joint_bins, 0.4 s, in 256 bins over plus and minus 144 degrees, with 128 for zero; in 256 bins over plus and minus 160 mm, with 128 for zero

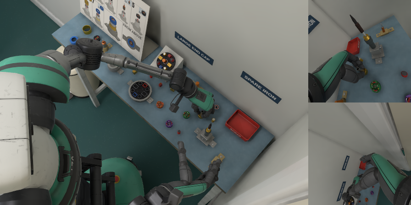R joints 17 13 -20 139 22 -82 110, 436 -10 378, 34 92 -22, 80 -40 -44, 96, tips 15 -12 123, 21 106 124, 4 106 125, -13 107 122, -28 104 102. L joints 25 46 -38 88 53 -44 -4, 525 243 33, 5 -2 -100, -89 45 -5, 7, tips 16 -33 124, 24 -54 125, 6 -57 126, -10 -43 56, -22 -41 51. Torso joints 390. Base. Camera 320 -202 1166, 2 41 -91, 99 -11 -3

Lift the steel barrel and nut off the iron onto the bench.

128 128 128 128 128 128 128 255 128 128 128 128 128 128 128 128 128 128 128 128 128 128 128 128 129 129 131 127 126 131 69 128 135 128 128 119 128 128 121 128 128 129 131 128 129 130 128 128 128 128
